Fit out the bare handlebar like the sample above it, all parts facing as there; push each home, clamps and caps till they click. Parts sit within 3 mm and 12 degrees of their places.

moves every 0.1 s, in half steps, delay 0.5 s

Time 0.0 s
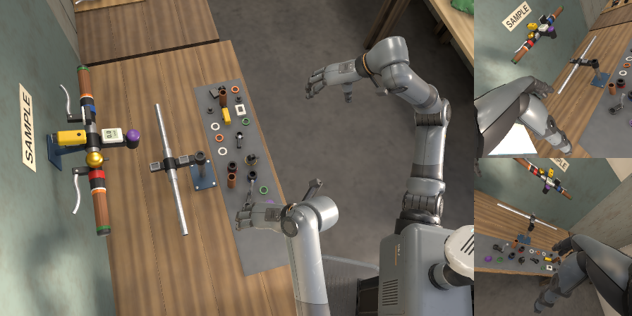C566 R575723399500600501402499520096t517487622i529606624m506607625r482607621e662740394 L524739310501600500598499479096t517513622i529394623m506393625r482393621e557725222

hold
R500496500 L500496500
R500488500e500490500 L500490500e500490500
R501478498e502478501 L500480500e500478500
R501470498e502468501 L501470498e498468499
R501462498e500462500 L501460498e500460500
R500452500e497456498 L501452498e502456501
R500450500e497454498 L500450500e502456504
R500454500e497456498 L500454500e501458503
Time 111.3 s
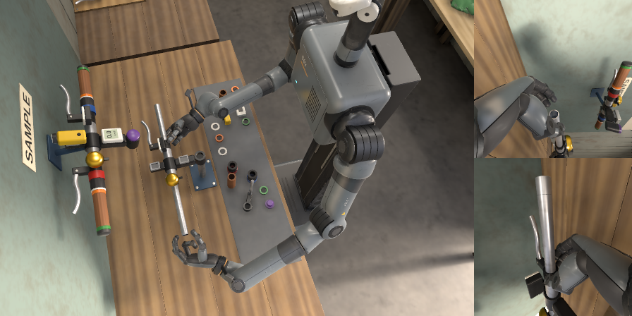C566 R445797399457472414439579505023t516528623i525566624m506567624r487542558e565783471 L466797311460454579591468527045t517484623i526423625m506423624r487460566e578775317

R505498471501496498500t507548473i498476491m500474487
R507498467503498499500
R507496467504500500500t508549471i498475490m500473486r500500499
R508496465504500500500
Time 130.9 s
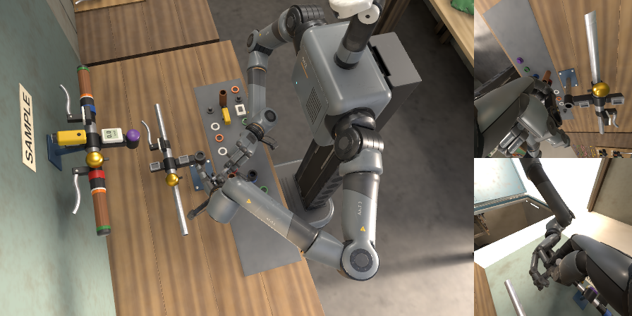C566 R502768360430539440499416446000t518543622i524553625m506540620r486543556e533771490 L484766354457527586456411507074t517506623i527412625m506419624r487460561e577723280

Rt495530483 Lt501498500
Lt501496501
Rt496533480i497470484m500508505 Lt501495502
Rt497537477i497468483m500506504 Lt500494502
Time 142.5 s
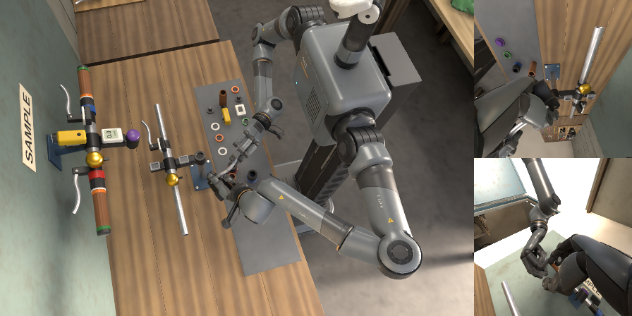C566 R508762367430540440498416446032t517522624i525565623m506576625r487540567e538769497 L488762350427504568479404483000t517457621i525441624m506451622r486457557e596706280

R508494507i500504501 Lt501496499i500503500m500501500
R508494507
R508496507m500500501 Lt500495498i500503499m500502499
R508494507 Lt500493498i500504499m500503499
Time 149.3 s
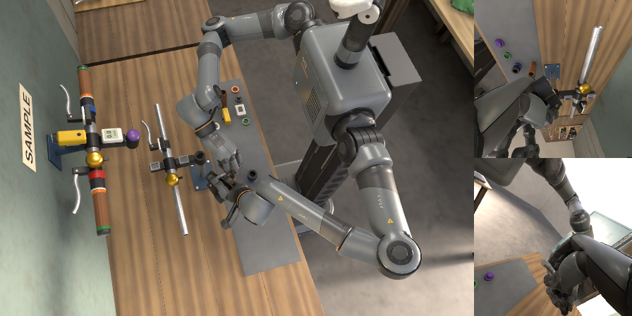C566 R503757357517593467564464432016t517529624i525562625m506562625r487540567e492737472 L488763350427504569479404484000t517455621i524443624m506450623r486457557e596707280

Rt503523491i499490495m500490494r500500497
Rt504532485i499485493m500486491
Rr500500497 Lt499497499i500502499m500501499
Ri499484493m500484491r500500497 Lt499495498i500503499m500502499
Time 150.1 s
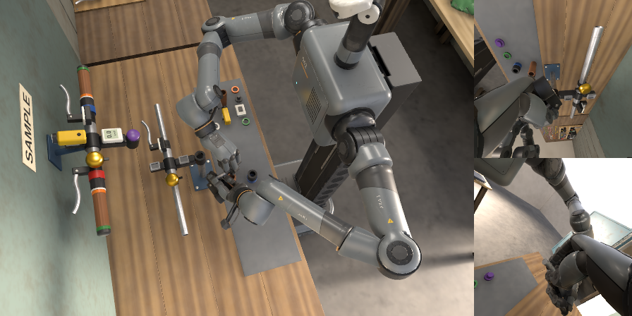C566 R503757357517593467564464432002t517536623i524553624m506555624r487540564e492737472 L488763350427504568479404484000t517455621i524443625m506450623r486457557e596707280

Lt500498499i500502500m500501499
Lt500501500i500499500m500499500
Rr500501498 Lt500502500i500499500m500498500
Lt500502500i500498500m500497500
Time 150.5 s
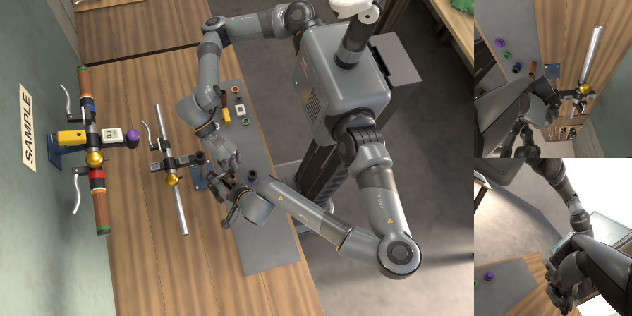C566 R503757357517593467564464432001t517536623i524553624m506555624r487540561e492737472 L488763350427504568479404484000t517455621i524443624m506450623r486457557e596707280

Lt499503500i500498500m500497500
Ri499486494m500484492r500502499 Lt499507501i501494500m500492501r500501501
Lt499515502i501487499m500485501r500501505
Lt500521502i502480499m500481501
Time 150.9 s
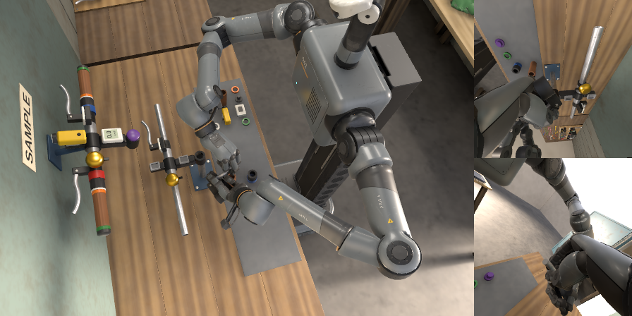C566 R503757357517593467564464432001t517536623i524553624m506555624r487540558e492737472 L488763350427504568479404484000t517456621i524442625m506449623r486457557e596707280

Lm500485500r500501505
Lt500511500i501493500m500491500
Rt502525489i499489495 Lt500505500r500501505
Rt503516494i499489496m500495498 Li500503501
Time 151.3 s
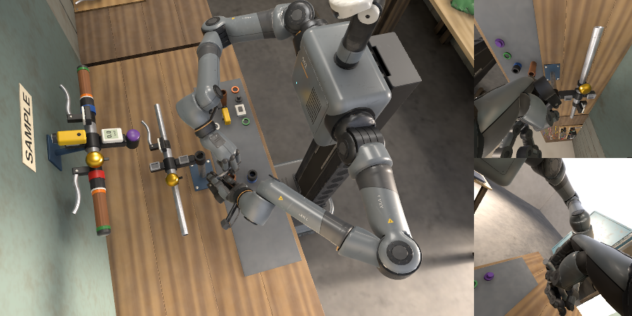C566 R503757357517593467564464432001t517536623i524552624m506554624r486542556e492737472 L488763350427504568479404484004t517460621i525437625m506443624r487458557e596707280

Rt503519492i499488495m500494497 Lt500502501i500503501
Rt504523489i499485493m500491495 Li500503500
Rt504525488i499484493m500490494
hold
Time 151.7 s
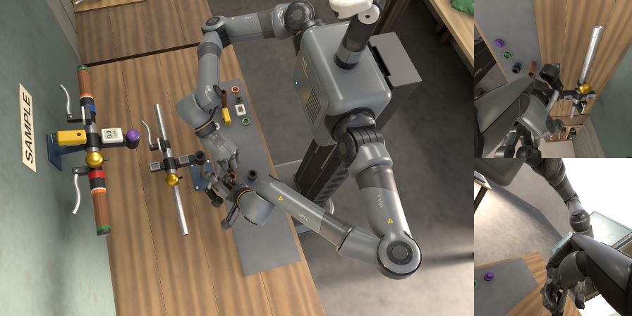C566 R503757357517593467564464432000t517542621i524551624m506546621r486543556e492737472 L488763350427504568479404484040t517479623i527420624m506426624r487459563e596707280

hold
Rt503520491i499487494m500493496r500501499
Rt502512495i499491496m500497499r500501498
Rt500504498i500496498m500501501r500501498
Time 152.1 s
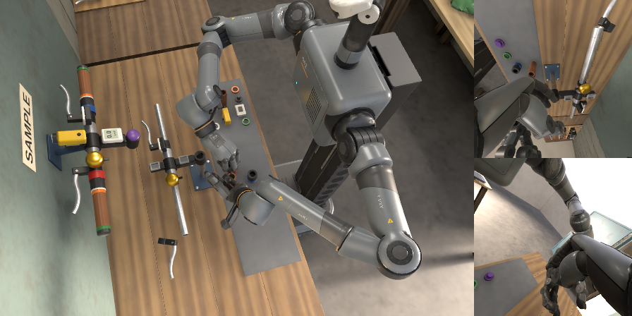C566 R503757357517593467564464432000t517542621i524551624m506546622r486543556e492737472 L488763350427504569479404484041t517482624i526424625m506425624r487460566e596707280

Rt499497500i500501500m500504502r500501498
Rr500499501
Rm500503501r500499504
Ri500499500r500498505
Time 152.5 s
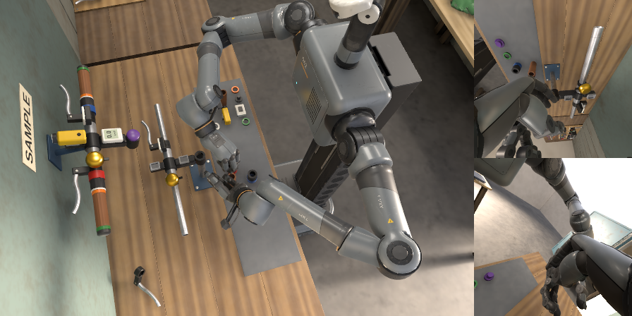C566 R503757357517593467564464432000t517543622i524551624m506546622r486544556e492737472 L488763350427504569479404484040t517482624i526425624m506425624r487460566e596707280

Rt500501500i500498500m500499500r500499505
Rt502513495i499492497m500494497r500499503 L501500498
Rt503524489i499486494m500488493r500500501 L507500495
Rr500501497 L515500490
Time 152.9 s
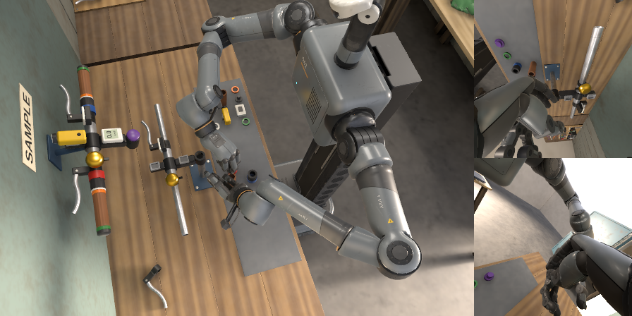C566 R503757357517593467564464432000t516539622i524552625m506549624r486543555e492737472 L488763350427504569479404484040t517482624i526425624m506425624r487460566e596707280

Rt502514494i499492497m500494497r500501497 L521500480497502501500
Rt501505498i500497498m500498499 L522500466494506503500t500503500i500497501m500496501
Rt500497500i500501500m500502501r500501498 L513502450486510508500t500509500i501491501m500490501
Rt500496501i500501500m500503501 L496506434478516510500t500514499i501486500m500485500
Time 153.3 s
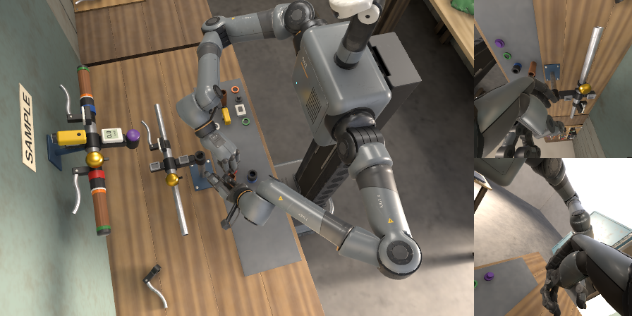C566 R503757357518593467564464432000t516541621i524550624m506549623r487542560e492737472 L488763350427504569479404484040t517482624i526425624m506425624r487460566e596707280

Rr500500501 L477510418472522514500t500518500i502483500m500483500
Rr500499503 L465516409465526517500t500519500i502483500m500482500
Rt501506498i500496499m500497499r500498504 L457526406462528518500i501488500m500488500
Rt502518493i499490496m500491495 L454534407460526518500
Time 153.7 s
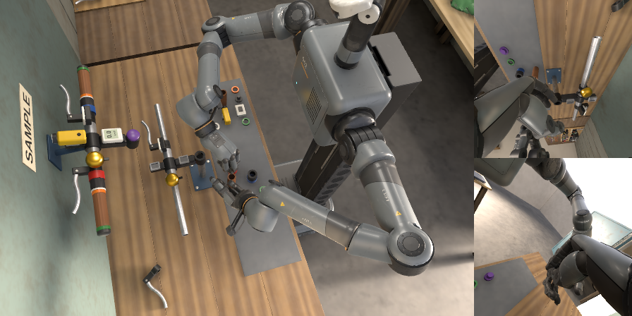C566 R503757357517593467564464432000t516542621i524551624m506548623r486542558e492737472 L492763344429505570481403488043t517483624i526423625m506423625r487460566e598698281

Rt504527487i499485493m500486492r500499500 L450540410458526517500
Rt503518492i499490495m500491495r500501497 L447544415458526517500
Rt502509497i500494498m500496498 L446550421458524517500
Rt501501500i500499500m500500501 L446552425457524519500
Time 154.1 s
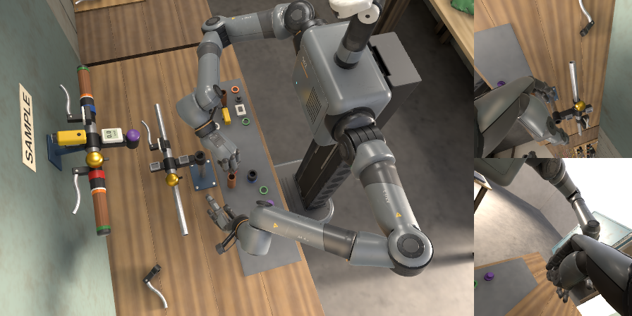C566 R503757357517593467564464432000t516538622i524552625m506551624r487542559e492737472 L487766326441515579492401514085t516504624i528402625m506403625r487460566e599700281

Rt500495501i500501501m500502501r500501498 L443556431455522518500
Rm500502501r500501500 L442558440455522518500
Rr500499502 L440560448455522518500
Rr500499503 L439564454453522517500
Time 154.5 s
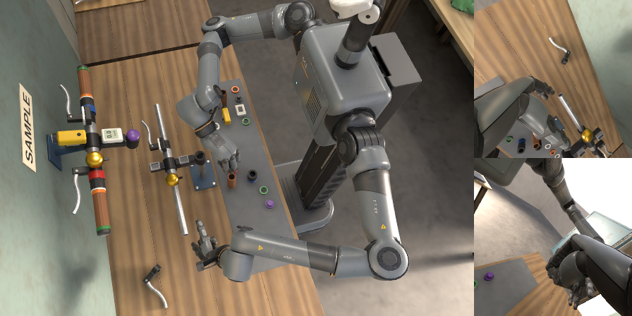C566 R503757357517593467564464432000t516543620i524550624m506548623r487542558e492737472 L477776306455534583511410543092t517508623i529399625m506399625r487460566e592717279

Rt501512496i499493497m500494497r500499503 L437570462452522519500
Rt503524490i499487494m500489493 L436574471452522519500
Rt504527487i499485492m500487491r500500499 L435578481455522518500
Rt503517492i499491495m500492495r500501497 L434580490455522518500
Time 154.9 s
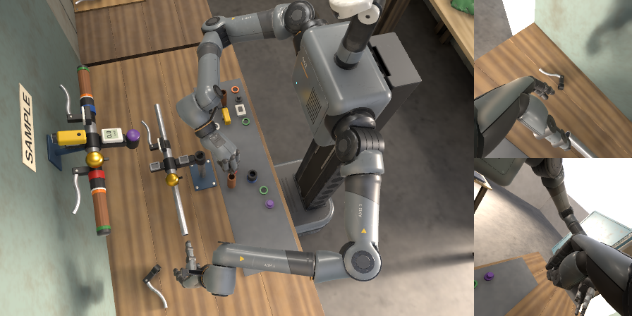C566 R503757356517593467564464432000t516539621i524552625m506550624r486543557e492737472 L465790291464555576532431565092t517508623i529399625m506399625r487460566e582729281

Rt502508497i500495498m500496498 L441576499461520517500
Rt501500500i500499500m500500501r500501498 L450564506467516513500
Rt500494501i500501500m500502501r500501498 L466544508476510509500
Ri500501500m500502501r500499500 L480524507487506506500
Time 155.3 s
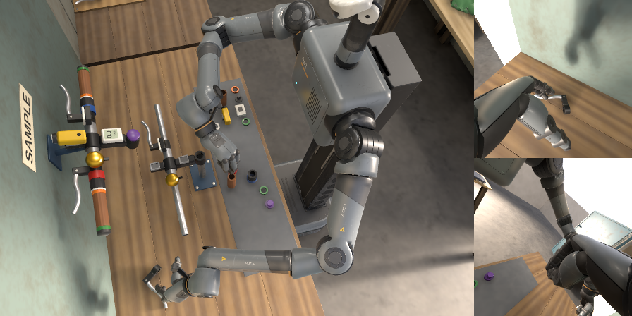C566 R503757357517593467564464432000t516543621i524550624m506548623r487542560e492737472 L452806282468574559552461576092t517508623i529399625m506399625r487460566e570739287

Rr500499502 L489510503
Rr500498504
Rt501512497i499493498m500494497
Rt500495502i500501501m500501501r500498509
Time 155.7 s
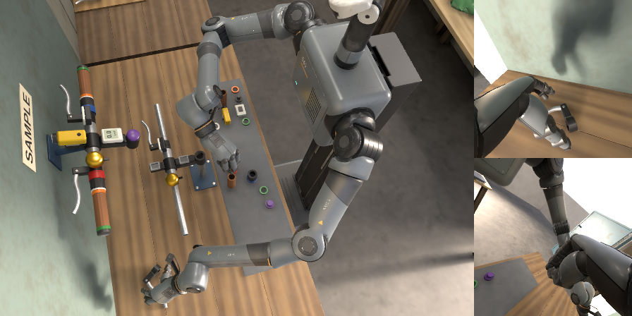C566 R502757357517593467564464432000t516542621i524552625m506550624r486543557e492737472 L440823281468585543566487574092t517508623i529399625m506399625r487460566e557749297

Rt500496502i500501501m500502501r500499507 L499500502
Rt500497502
Rm500501500
Rt500502501
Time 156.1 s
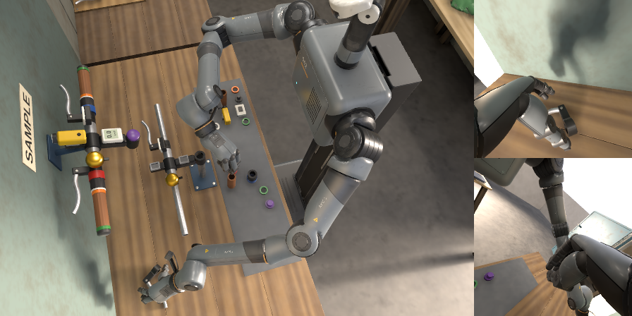C566 R503757357517593467564464432000t516538621i524552625m506551625r487542559e492737472 L438825281467586540567491574092t517508623i529399625m506399625r487460566e553751300

Rt501503500i500499499 L500500500
Rt501504500 L499504502498502499500
Ri500498499m500498499 L497510505
Rt502513495i499492497m500492496r500500499 L495516509
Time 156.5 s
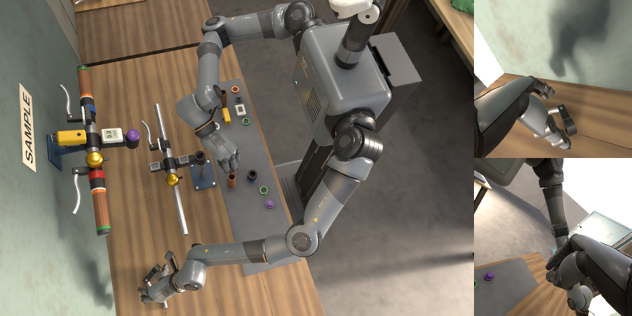C566 R503757357518593467564464432000t516536623i524553625m506552625r487540566e492737472 L438825281467585540567491574092t517508623i529399625m506399625r487460566e553751300

Rt504524489i499486494m500487493r500500497 L491520511499502502500
Rt504525488i499486494m500488493 L489524515
Rt503516493i499490496m500494496r500500497 L490524513500502500500
Rt501507497i500495498m500498499r500500497 L491520511
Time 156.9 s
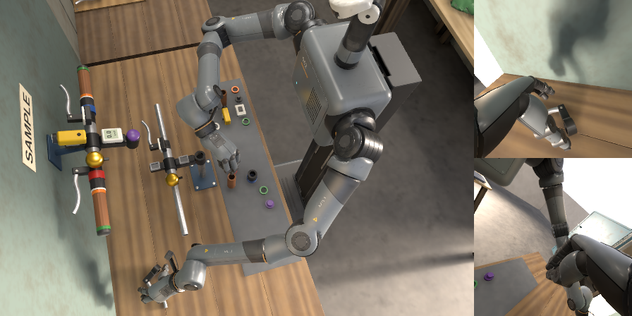C566 R503757357517593467564464432000t516539623i524552625m506552625r487540566e492737472 L438825282468586540568492573092t517508623i529399625m506399625r487460566e553751300

Rt500498500i500499500m500502501r500500497 L494516506
Ri500499500m500502501r500500497 L496508502
Ri500499500r500501498 L499504502
Ri500499499
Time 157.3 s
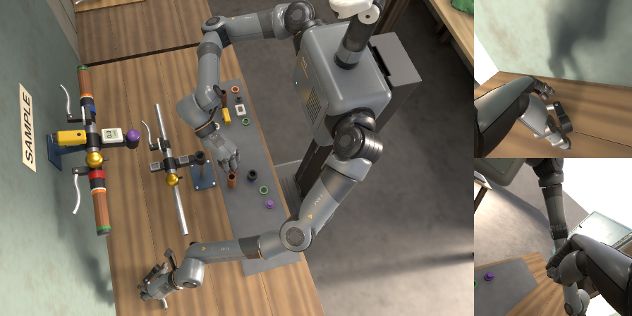C566 R503757357517593467564464432000t516543622i524551624m506548623r487540564e492737472 L436830284468586540568492572092t517508623i529399625m506399625r487460566e550753304

Rr500501500
Rr500500501 Lt500499500
Lt500494500i500504500m500505500
Rm500499500r500500501
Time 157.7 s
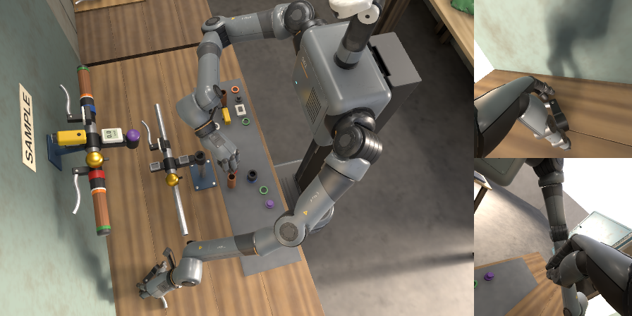C566 R503757357517593467564464432000t516540622i524551625m506549624r487540560e492737472 L435833286468586540569492572092t517508623i529399625m506399625r487460566e546753308

Lt500495500i500504500
Lt500495500i500503500m500505500
Rt500502500i500498500 Lt500495500i500503500m500505500
Lt500495500i500503500m500505500
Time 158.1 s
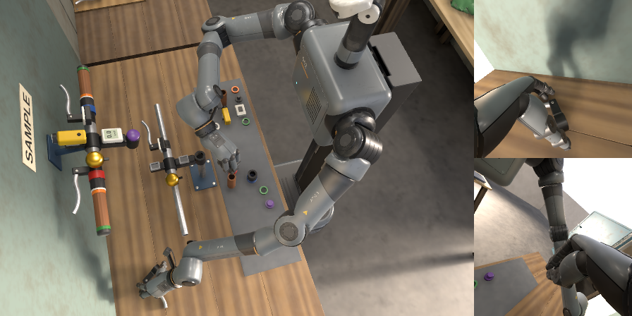C566 R503757357517593467564464432000t516540622i524552624m506550624r487541560e492737472 L435833286468586540569492572092t517507623i529399625m506399625r487460566e546753308

Rt501502500 Lt500495500i500503499m500505500
Ri500498499 L499500502t500495500i500503499m500505500
Ri500498499 Lt500499500i500504500m500505500
Lt500498500i500501500m500501500
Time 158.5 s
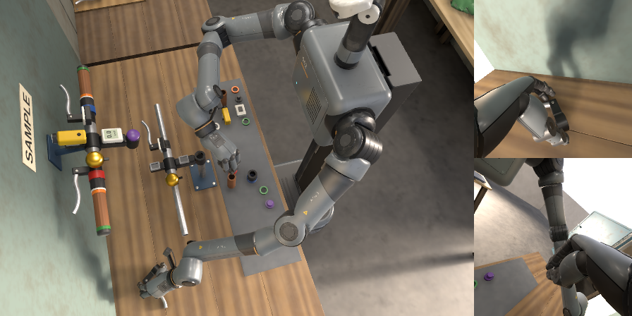C566 R503757357517593467564464432000t516540622i524552624m506549624r487541561e492737472 L435833286468586540569492572079t517500624i528405625m506404624r487460566e546754308

Lt500493501i500503501m500502500r500500499
Lt501487501i500504501m500504500r500500497
Lt501486500i500506501m500505500
Lm500506500r500500497
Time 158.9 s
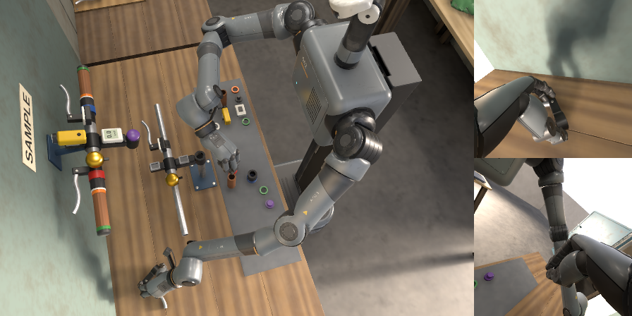C566 R503757357517593467564464432000t517540623i524551625m506550624r487541561e492737472 L435833286468586540569492572072t517496623i528408624m506408624r487460566e546754308

Lr500500497
Lt500489500
Lr500500497
hold
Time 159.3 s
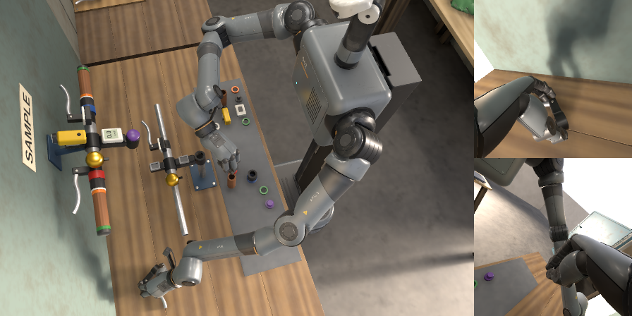C566 R503757357517593467564464432000t517540623i524551625m506550624r487541561e492737472 L435833286468586540569492572070t517495624i528408625m506408625r487459565e546754308

Lr500500497
L504500498500504500500
L510500494500506500500
L521500491500510500500r500499498e514486476
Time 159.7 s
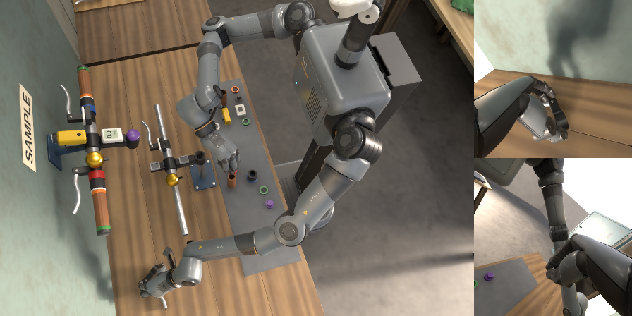C566 R503757357517593467564464432000t517540623i524551625m506550624r487541561e492737472 L435833286468586540569492572069t517494624i528409625m506409625r487459561e546754308

L530500487500514500500e519480467
L536500481501518498500
L539500481501520498500r500498499
L540500482500520500500
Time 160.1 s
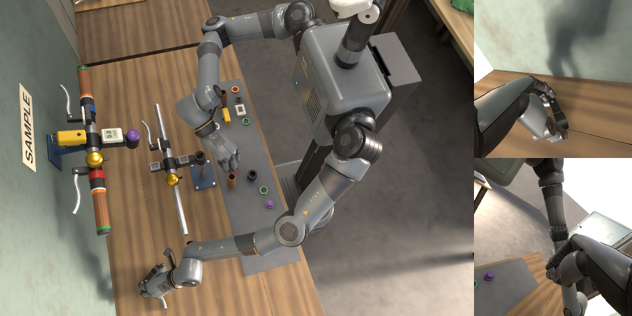C566 R503757357517593467564464432000t517540623i524551625m506550624r487541561e492737472 L435833285468586541570492571069t517494624i528409625m506409625r487459558e546753308

L539500483501520498500
L539500481501520498500
L538500482500520500500
L531500486500516500500
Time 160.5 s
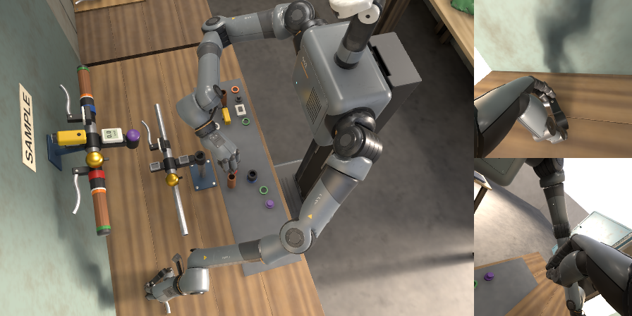C566 R503757357517593467564464432000t517540623i524551625m506550624r487541561e492737472 L442833282473586544578492562069t517494624i528409625m506408625r487458557e549749302

L521500491500510500500t501489500
L511500497500506500500t500495500i500503500m500503500
Lt500501500i500499500m500499500
hold
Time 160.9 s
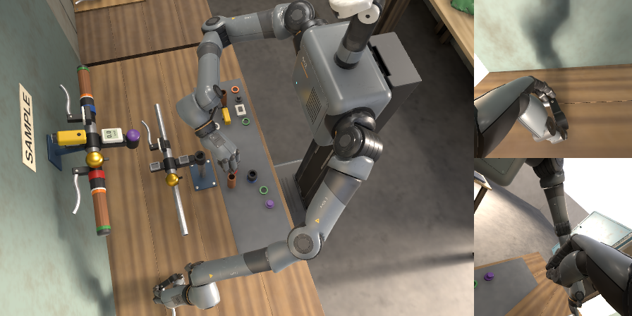C566 R503757357518593467564464432000t517540623i524551625m506550624r487541561e492737472 L451833278480586548586492550069t517494624i528409625m506408625r486457556e554747297

L500498500t500502500i500498500m500498500
Lt500502500i500498500m500498500
L500500500t500503500i500497500m500497500
Lt500509500i501492500m500493500r500502504
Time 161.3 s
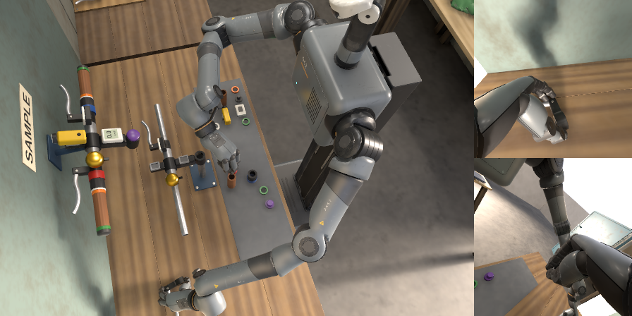C566 R503757357517593467564464432000t517540623i524551625m506550624r487541561e492737472 L455833277483586549589493544070t517495624i528409625m506408625r486457556e556748296

Lt500509500i501494500m500494500r500503506
Li500497500r500502507
Lm500498500r500501506
L501498498r500500505
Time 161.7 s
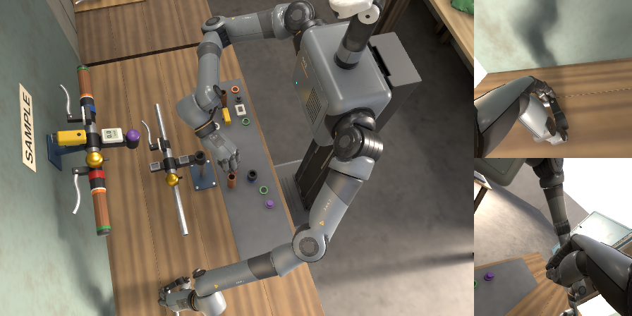C566 R503757357517593467564464432000t517540623i524551625m506550624r487541561e492737472 L455833277483586549589492544075t516497624i528406625m506406625r486457556e556748296

L502494497
L501488494499500497500
L502484492496500495500
L500482496490502494500
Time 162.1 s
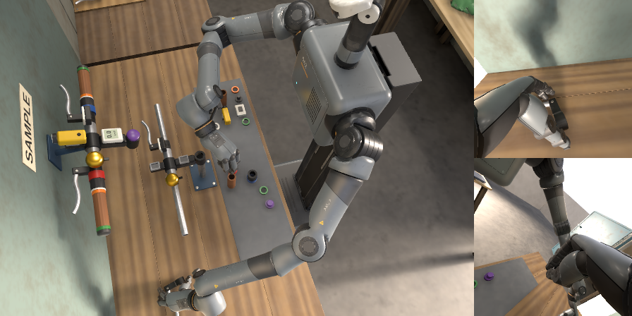C566 R503757357517593467564464432000t517540623i524551625m506550624r487541561e492737472 L455833277483586549589492544090t516507624i528400625m506400625r487459562e556748296

L500486500484502491500
L499488502483502490500
L498490503481502489500
L495490504481502489500
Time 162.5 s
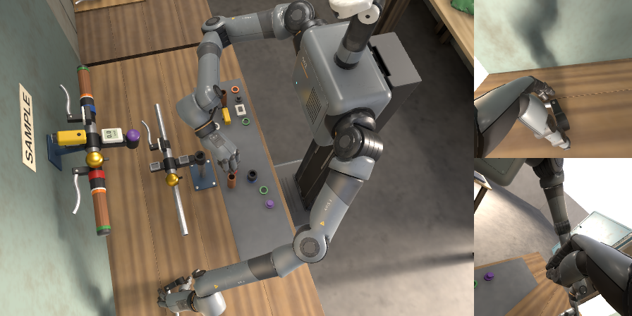C566 R503757357517593467564464432000t517540623i524551625m506550624r487541561e492737472 L455831276484586548589492544090t516507624i528400625m506399625r487459566e557747296

L496492502481502489500
L499494502484502491500e493486496
L499496502490502494500
L500498500495500497500
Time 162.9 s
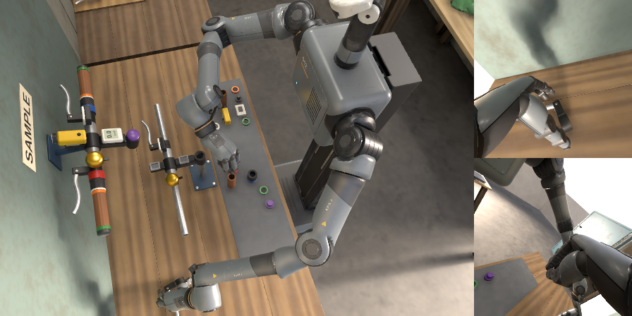C566 R503757357517593467564464432000t517540623i524551625m506550624r487541561e492737472 L455829275491592538589490544090t516507624i528400625m506399625r487459566e558743292

L501500503498500499500
hold
hold
L500500500
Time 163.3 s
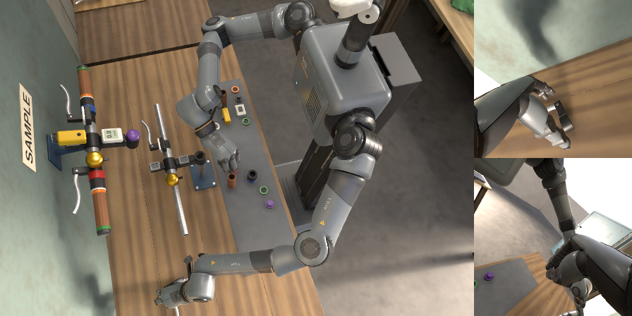C566 R503757357517593467564464432000t517540623i524551625m506550624r487541561e492737472 L455827275499597526589489544090t516507624i528400625m506399625r487459566e557739291

L498510503495500497500
L498520508490502494500
L499524511487502495500
L497526510489502496500
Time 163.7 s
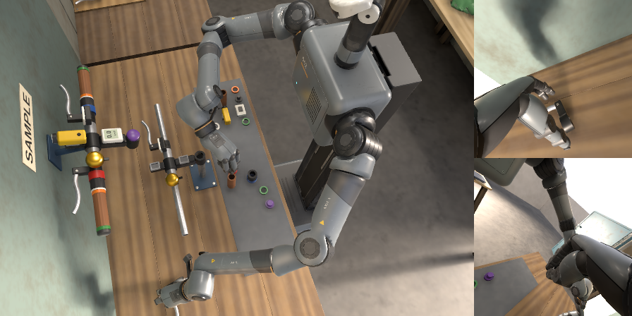C566 R503757357517593467564464432000t517540623i524551625m506550624r487541561e492737472 L455827275500597525589489544090t516507624i528400625m506399625r487459566e557739291

L499522506
L501512503498500499500
L503506499
hold
